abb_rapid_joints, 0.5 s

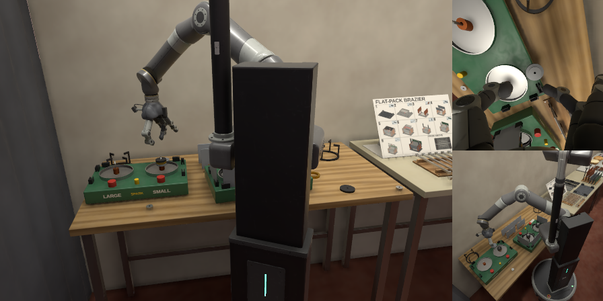R joints -64 50 10 79 -27 61 60, 276 614 173, 1 0 -100, 100 1 1, 56, tips 0 -40 164, 30 125 157, 0 39 167, -30 124 157. Torso joints 908. Base. Camera -921 -193 656, 87 35 -36, 36 -93 -3
MoveAbsJ [-64.0,49.9,10.5,79.2,-27.0,60.7,60.4], vmax, fine, tool0;
g_MoveTo 56.1;
Set_thumb [0.0,-40.2,164.1];
Set_index [30.3,125.1,156.6];
Set_middle [0.0,39.3,167.2];
Set_ring [-30.3,124.3,157.4];
Set_torso [907.5];
Set_base [0.0,0.0,0.0];

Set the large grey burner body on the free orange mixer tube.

MoveAbsJ [-66.6,54.9,3.1,78.2,-18.7,54.7,87.8], vmax, fine, tool0;
g_MoveTo 57.6;
Set_thumb [0.0,-41.7,165.2];
Set_index [30.3,124.2,157.0];
Set_middle [0.0,39.7,167.3];
Set_ring [-30.3,124.7,157.2];
